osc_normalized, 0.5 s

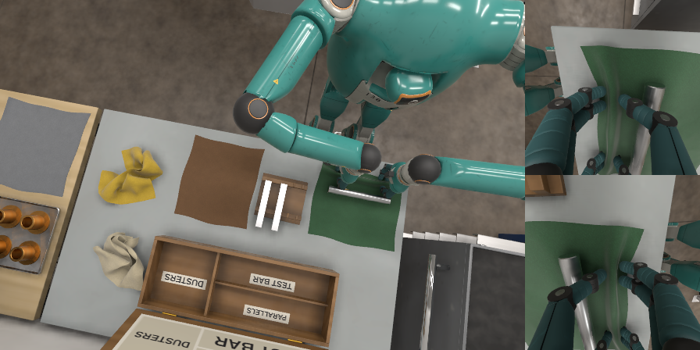R 368 -74 867, 0 0 -100, -100 0 0, 16, tips 0 -17 145, 12 18 146, -12 16 146. L 368 68 867, 1 0 -100, 100 -1 1, 16, tips 0 17 145, 12 -17 146, -12 -16 146. Base. Camera 576 -295 1804, -16 -3 -99, -20 98 0

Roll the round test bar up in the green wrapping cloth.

[0.040, -0.002, -0.001, 0.000, 0.000, 0.000, 0.98, 0.000, 0.036, -0.001, 0.000, -0.036, -0.001, 0.000, -0.040, -0.002, 0.041, -0.001, -0.002, 0.000, 0.000, 0.000, 0.99, 0.000, -0.038, 0.003, 0.000, 0.036, -0.001, 0.000, 0.041, -0.002, 0.000, 0.000, 0.000]
